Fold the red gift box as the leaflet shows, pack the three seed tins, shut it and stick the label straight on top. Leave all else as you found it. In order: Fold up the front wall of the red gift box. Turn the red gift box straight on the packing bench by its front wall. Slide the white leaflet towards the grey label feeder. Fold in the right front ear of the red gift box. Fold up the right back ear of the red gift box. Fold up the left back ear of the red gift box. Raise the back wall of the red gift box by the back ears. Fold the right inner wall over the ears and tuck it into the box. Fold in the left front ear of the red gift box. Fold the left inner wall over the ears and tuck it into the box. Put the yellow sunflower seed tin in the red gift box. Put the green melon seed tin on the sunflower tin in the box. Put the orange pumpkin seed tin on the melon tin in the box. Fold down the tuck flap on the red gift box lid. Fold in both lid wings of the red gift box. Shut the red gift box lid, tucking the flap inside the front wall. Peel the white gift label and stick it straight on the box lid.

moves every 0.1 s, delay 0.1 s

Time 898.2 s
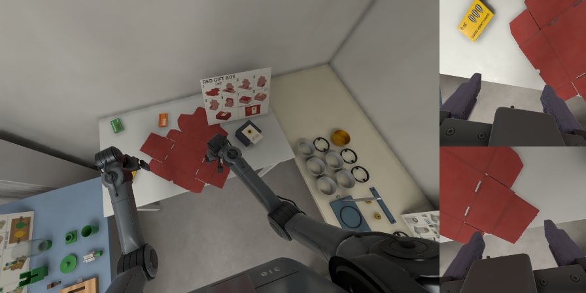C570 R499714310500600500595500531094e557652241 L403699289500600500595500531094e442651208

hold
B501504494
B504514480
B508526463
B512536449
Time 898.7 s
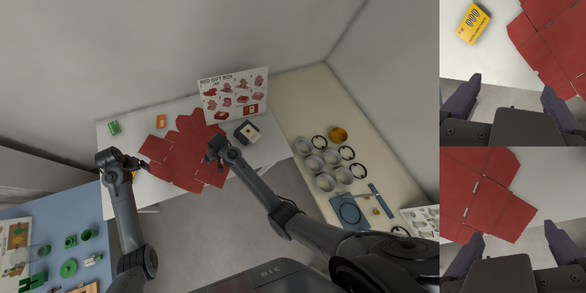C570 R499714310500600500595500531094e557652242 L404700289500600500595500531094e443651207

B514540441
B514539442
B511533451
B507523467
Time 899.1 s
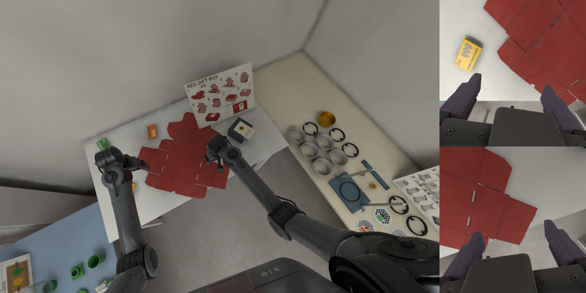C570 R499714310500600500595500531094e558652242 L403699290500600500595500531094e444651206

B503511485
B501508489
B500516476
B501530458
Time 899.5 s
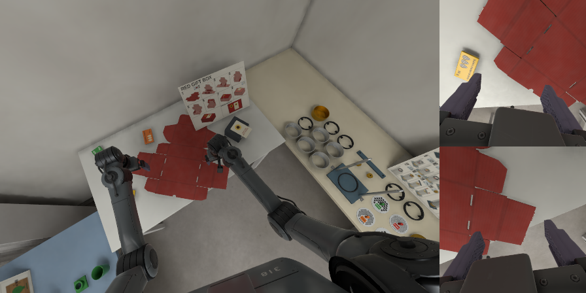C570 R499714310500600500595500531094e557652241 L404700289501600500595500531094e442651207

B503540445
B504544440
B503542443
B502534454
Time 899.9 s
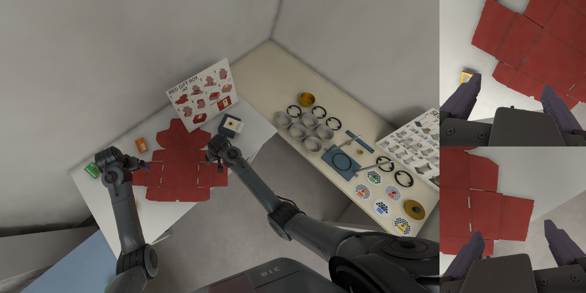C570 R499714310500600500595500531094e558652242 L403699290500600500595500531094e444651207

B501522470
B500510486
B498508487
B495518473
